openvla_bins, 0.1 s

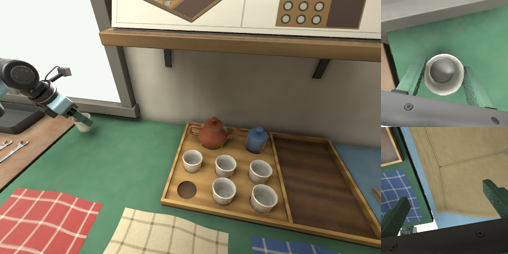R 522 106 153, 0 76 64, 98 13 -15, 110. L -364 -29 591, 26 47 85, 80 39 -46, 54. Base. Head 12 40. Camera 1205, 0 -76 -64

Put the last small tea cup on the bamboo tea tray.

128 128 128 128 128 128 255 138 132 120 128 129 129 120 128 128 128 128 128
